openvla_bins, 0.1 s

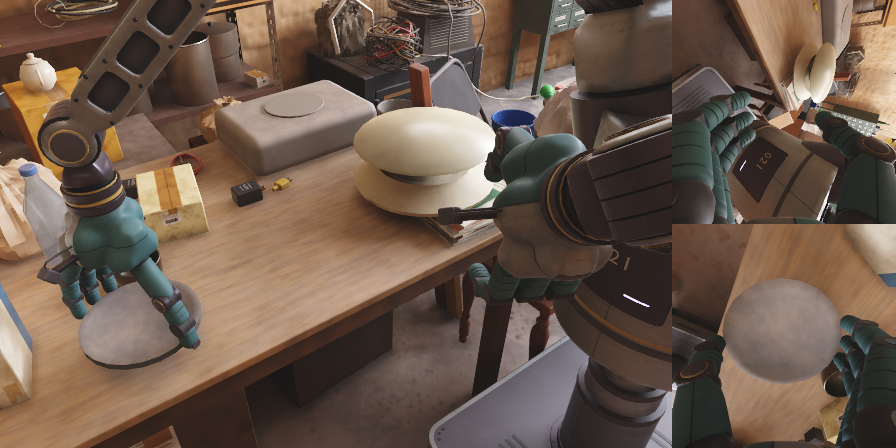R -354 157 938, 3 81 58, -88 -25 40, 202, tips 0 -120 232, 37 106 235, 0 113 235, -37 108 234. L 227 -4 722, -1 7 100, -8 -99 7, 109, tips 0 70 232, 37 -67 234, 0 -68 234, -37 -68 234. Camera 749, -5 -81 -58

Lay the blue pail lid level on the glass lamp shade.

136 114 127 128 130 129 239 128 128 128 128 128 128 128 128 128 128 128 128 128 128 128 128 128 128 139 128 128 128 128 128 128 128 128 128 128 128 128
